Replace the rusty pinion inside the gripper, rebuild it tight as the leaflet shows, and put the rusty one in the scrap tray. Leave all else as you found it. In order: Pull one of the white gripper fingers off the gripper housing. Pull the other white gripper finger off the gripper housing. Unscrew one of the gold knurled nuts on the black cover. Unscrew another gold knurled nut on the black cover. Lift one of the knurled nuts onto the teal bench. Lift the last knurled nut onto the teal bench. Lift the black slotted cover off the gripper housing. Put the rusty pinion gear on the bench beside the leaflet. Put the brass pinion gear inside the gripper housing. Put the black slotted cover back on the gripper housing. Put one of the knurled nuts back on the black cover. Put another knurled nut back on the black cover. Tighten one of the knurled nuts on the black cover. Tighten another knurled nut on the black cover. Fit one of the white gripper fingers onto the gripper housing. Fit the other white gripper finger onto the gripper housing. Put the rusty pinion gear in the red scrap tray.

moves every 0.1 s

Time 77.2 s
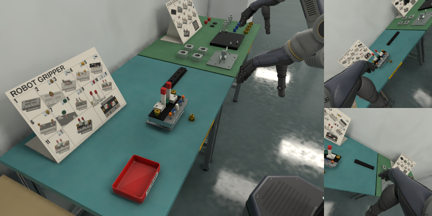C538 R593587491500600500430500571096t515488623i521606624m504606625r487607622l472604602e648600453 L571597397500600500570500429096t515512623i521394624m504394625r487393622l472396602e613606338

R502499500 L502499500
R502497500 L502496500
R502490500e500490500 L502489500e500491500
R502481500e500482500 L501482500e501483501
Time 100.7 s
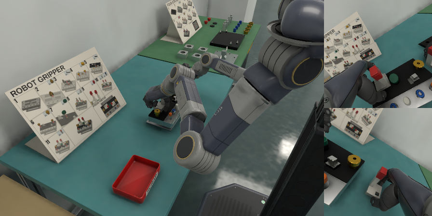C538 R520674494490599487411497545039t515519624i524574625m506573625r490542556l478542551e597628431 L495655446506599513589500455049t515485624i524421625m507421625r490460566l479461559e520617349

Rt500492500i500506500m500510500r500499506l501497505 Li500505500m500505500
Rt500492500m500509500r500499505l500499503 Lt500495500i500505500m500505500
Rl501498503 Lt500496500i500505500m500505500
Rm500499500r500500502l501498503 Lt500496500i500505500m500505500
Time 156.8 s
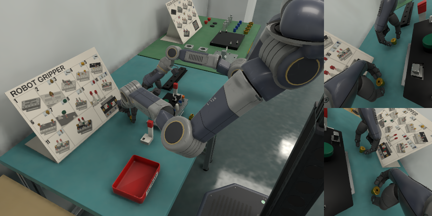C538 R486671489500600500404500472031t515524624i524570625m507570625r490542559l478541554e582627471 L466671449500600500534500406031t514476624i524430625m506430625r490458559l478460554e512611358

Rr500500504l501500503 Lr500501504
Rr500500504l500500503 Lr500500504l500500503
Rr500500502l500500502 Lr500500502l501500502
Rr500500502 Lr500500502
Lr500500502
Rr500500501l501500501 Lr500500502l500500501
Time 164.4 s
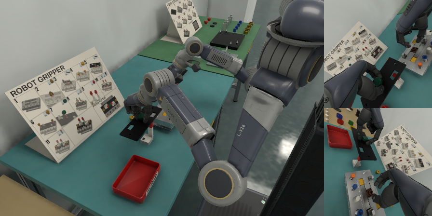C538 R503649456500600500404500473021t515529624i524565625m506565625r490540566l478539560e596633463 L480640412500600500565500424017t515470624i523437625m505438626r490457556l478458551e532615327

hold
hold
R501510500500499500500
R501520500 Lt500481494i499509497
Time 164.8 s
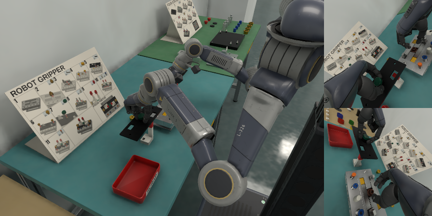C538 R503652456501600500404500472021t515529624i524565625m506565625r490540566l478539560e596633462 L480640412500600500565500424017t515470624i523437625m505438626r490457556l478458551e532615327

R502522501
R502517501501500501500
R501510500
R501503500
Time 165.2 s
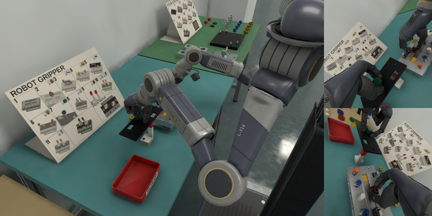C538 R503658456500600500404500472020t515529624i524564625m506565625r490540566l478539560e600633462 L480640412500600500565500424017t514470624i524438625m505438626r490457556l478458551e532615327

hold
Rt500504500i500497500m500496500
Rt500505500i500496500
Ri500496500m500496500
Rt500504500i500495500m500496500
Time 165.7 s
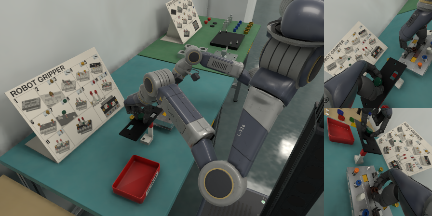C538 R503658456499600500404499472013t515533624i524561625m506561625r490540566l478539560e600633462 L480640412500600500565500424017t514470624i524438625m505438626r490457556l478458551e532615327

Rt500504500i500495500m500496500
Rt500499500i500499500m500495500
Rt500499500i500501500m500495500
Rt500504499i499497499m500500499
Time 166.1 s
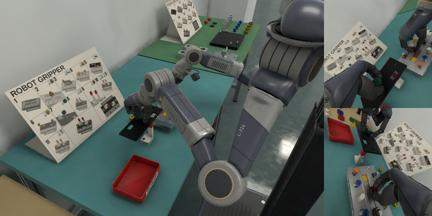C538 R503658456499600500404499472010t515533625i524560626m507557626r490540566l478539560e600633462 L480640412500600500565500424017t514470624i524438625m505438626r490457556l478458551e532615327

Rt501510498i499495499m500499499r500500498l501500499
Rt501514496i499492498m499497498r500500497l501500497
Rt501514496m499495498
R502500500i499492497m500494497r500500497l501500497
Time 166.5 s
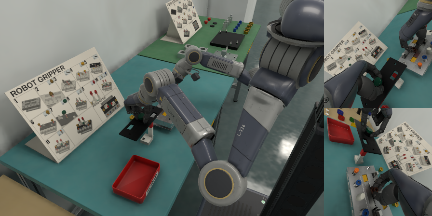C538 R503658456499600500404499472006t515536624i524559626m506556625r490540563l479539557e600633462 L480640412500600500565500424017t514470624i524438625m505438626r490457556l478458551e532615327

R502495500i498492497m500496498r500500497
R501489500l500500498
R501484500r500500497l500500498 Lt502481494
R500482501
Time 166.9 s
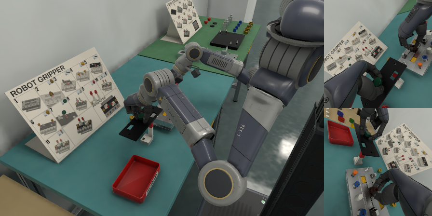C538 R503653456500600501404500472006t514536624i524559626m506556625r490540560l479539554e598633462 L480640412500600500565500424017t515470624i524438625m505438626r490457556l478458551e532615327

R492481504r500501497l500501498
R482482508
R469490513499500501500
R460498518i498491497r500501498l500501498
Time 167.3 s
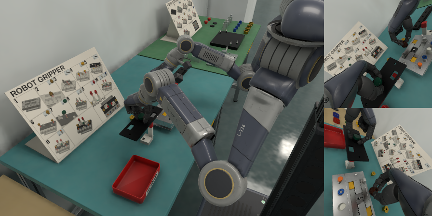C538 R492648460499600500404499472006t514536624i524559626m506556625r490541558l479540553e588630464 L480640412500600500565500424017t515470624i524438625m505438626r490457556l478458551e532615327

R457502519
R457502518500500502500
R457502518t503513495r499501499l500501499
R459506518500501502500
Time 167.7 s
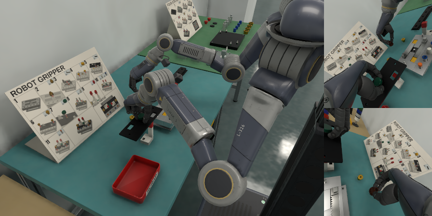C538 R472650468498600499404498472006t515536624i524559626m506556625r490542556l478542551e573622469 L480640412500600500565500424017t515470624i524438625m505438626r490457556l478458551e532615327

R468519514
R481532509500500502500
R492533504
R499526502
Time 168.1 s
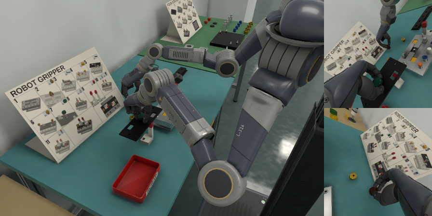C538 R464662471497600499404497472006t515536624i524559626m506556624r490542556l478542551e566617470 L480640412500600500565500424017t515470624i524438625m505438626r490457556l478458551e532615327

R502514500
hold
hold
hold
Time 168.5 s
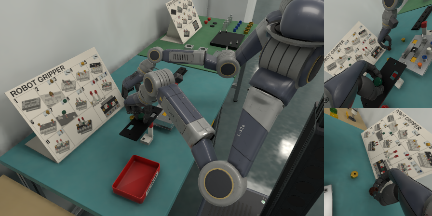C538 R464664471497600499404497472006t515536624i524559626m506556624r490542556l478542551e567617470 L480640412500600500565500424017t515470624i524438625m505438626r490457556l478458551e532615327

R502505501
R502511501
R502513501
R502511500499500500500t501509498i499493498m500497499r500501500
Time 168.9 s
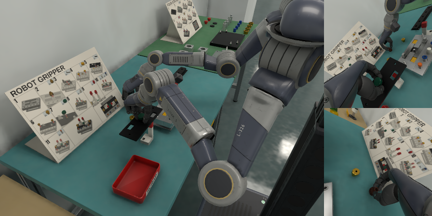C538 R464669472497600499404497472006t515536624i524559626m506556624r490542556l478542551e567617470 L480640412500600500565500424017t515470624i524438625m505438626r490457556l478458551e532615327

R501506500t500503499i500498499m500499499
Rt500499500i500501500m500501500r500499500
Rt500498500i500503500m500502500r500499500
Rt500497500i499504500m500504500
Rt500496500i500504500m500505500
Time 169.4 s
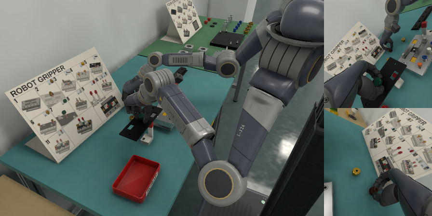C538 R464670472497600499404497472012t514533624i524562626m506559624r490542556l478542551e567617470 L480640412500600500565500424017t515470624i524438625m505438626r490457556l478458551e532615327

Rt500494500i500506500m500508501r500499502l500498504
Ri500504500r500499506l500499503
Rr500499505l501498506
Rl501499502
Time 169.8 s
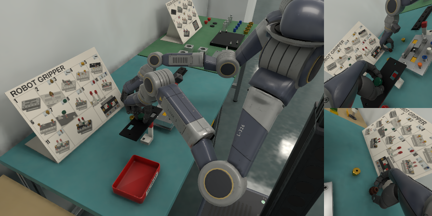C538 R464670472497600499404497472024t514528624i524567626m506566625r490540561l478540554e567617470 L480640412500600500565500424017t515470624i524438625m505438626r490457556l478458551e532615327

Rr500501504l500500502
Rl500500502
hold
Rr500500502
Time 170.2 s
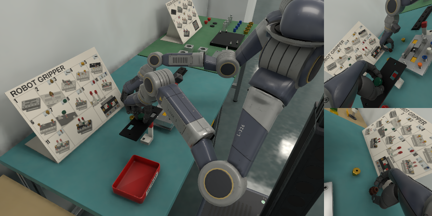C538 R464670472497600499404497472024t514527624i524567626m506566625r490541565l478540558e567617470 L480640412500600500565500424017t515470624i524438625m505438626r490457556l478458551e532615327

Rl501500502
Rr500499501
hold
R502497500t501501500i500498500l500499501
R502486500t501505499i500496499m500497499l500499500
R502474500t501500500i500499500m501500500
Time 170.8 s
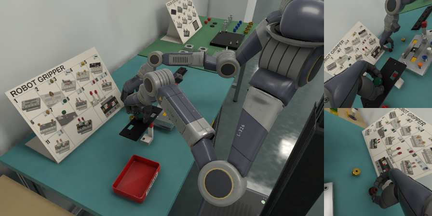C538 R464668471497600499404497472022t515529624i524565625m506566625r490540566l479539560e567617470 L480640412500600500565500424017t515470624i524438625m505438626r490457556l478458551e532615327

R502462500t500504499i499498499m500498499l500500499
R505454499t500499500i500501500m500500501l500501500
R516456496
R530466492500499500500t500498501i500501501l500500501
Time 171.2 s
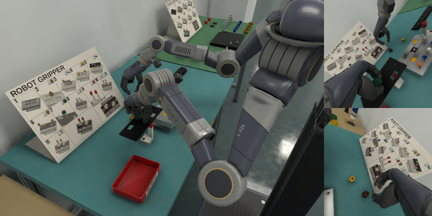C538 R467650471496600499404496472020t515530624i524565625m506565626r490540566l478539559e568618470 L480640412500600500565500424017t515470624i524438625m505438626r490457556l478458551e532615327

R542481489501498500500 Lt503481494m500512494
R549493487501498500500
R551500485501497500500
R551501485
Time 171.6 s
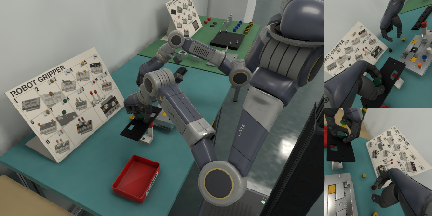C538 R487645465495600501405495469021t515529624i523565626m506565626r490540566l478539560e582628467 L480640412500600500565500424017t516470624i524437625m506438625r490457556l478458551e532615327

R551501485500498499500
R551501485501497499500
R552501486501497500500
R552501486500498500500
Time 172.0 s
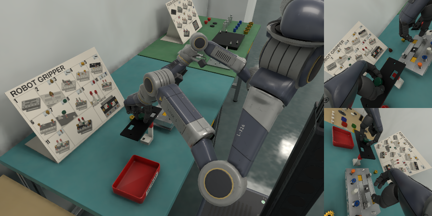C538 R509645459494600502406495466021t515529624i523565626m506565626r490540566l478539560e601634463 L480640412500600500565500424017t516470624i524437625m506438625r490457556l478458551e532615327

R551501485500498499500
R549504485501497499500 Lt500481494m500511495
R540519488
R528532492
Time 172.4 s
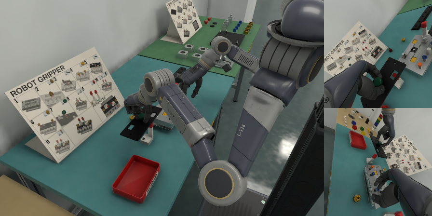C538 R529648453494600503407496463021t515529624i523565626m506565626r490540566l478539560e622634457 L480640412500600500565500424017t516470624i524438625m506438625r490457556l478458551e532615327

R515533496500499500500
R505528499
R501516501
R501505501
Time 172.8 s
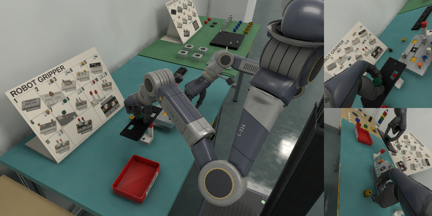C538 R532660452495600503407496463021t515529624i523565626m506565626r490540566l478539560e631633454 L480640412500600500565500424018t516470624i524438625m506438625r490457556l478458551e532615327

hold
hold
R502511499
R502522499
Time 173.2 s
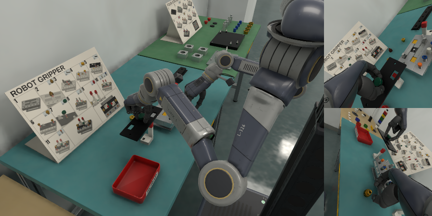C538 R532662452495600503407496463021t515529624i523565626m506565626r490540566l478539560e632633454 L480640412500600500565500424018t516470624i524438625m506438625r490457556l478458551e532615327

R501523499
R501519500
R501511500
hold
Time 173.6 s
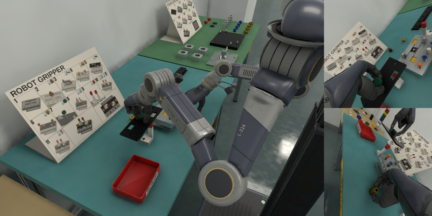C538 R533670452494600503407496462021t515529624i523565626m506565626r490540565l478539560e634632454 L480640412500600500565500424018t516470624i524438625m506438625r490457556l478458551e532615327

hold
Rr500501501
Rt500505500i500494500m500495500
Rm500494500
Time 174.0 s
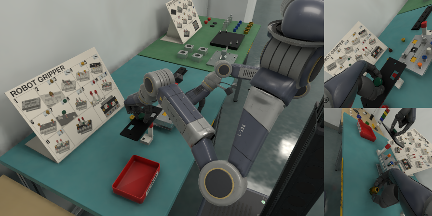C538 R533670452494600503407496462019t515530625i523564626m506564626r490540565l478539560e634632453 L480640412500600500565500424018t516470624i524438625m506438625r490457556l478458551e532615327

Rt500505500i500493500m500494500r500500501
Rt500505500i500493499m500494499
Rt500503500i500493499m500496499
Rt500504499i500497499l501500499
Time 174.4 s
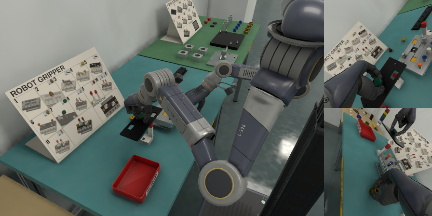C538 R532670452494600503407496463009t515533625i524557626m506558626r490539565l478539560e634632453 L480640412500600500565500424018t516471624i524438625m506438625r490457556l478458551e532615327

Rt501510496i499496498m500496497r500501499l501500498
Rt502516494i498494497m500494496r500500497l501500497
Rm500493497
Rt501512496i499494498m499494498r500500497l501500497
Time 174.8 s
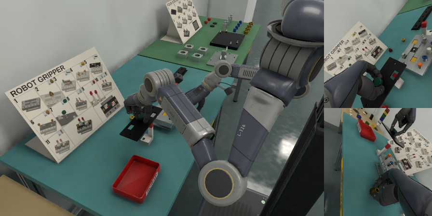C538 R532670452494600503407496463007t516535624i524557625m507558625r490539563l479539557e634632454 L480640412500600500565500424018t516471624i524438625m506438625r490457556l478458551e532615327

Rt500509497i499495498m499495498r500500497
R502499500l501501498
Rr500500497l500500498 Lt499481494m500510496
Rl500500498
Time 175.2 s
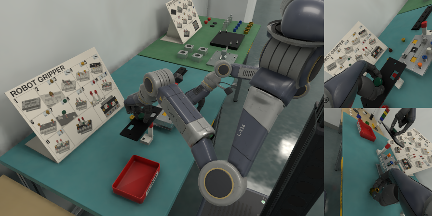C538 R532670452495600503407496463007t516535624i524557625m506558625r490539560l479540555e634632454 L480640412500600500565500424018t515470624i524438625m506438625r490457556l478458551e532615327

hold
R501497500r500501498l500501498
R501484500
R501468500
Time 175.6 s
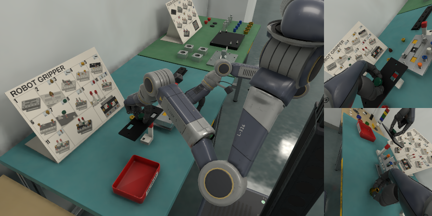C538 R532668452494600503407496463007t516535624i524557625m506558625r490540557l479540552e633632454 L480640412500600500565500424018t514470624i524438625m506438626r490457556l478458551e532615327

R500455500r500502499l500501499 Lt502481494m499512495
R498450500t500511497m500495498
R486453502500502500500t500512496i499494498m500494498l500501499
R473462504500503501500t500514495i499493498m500493497r499502499
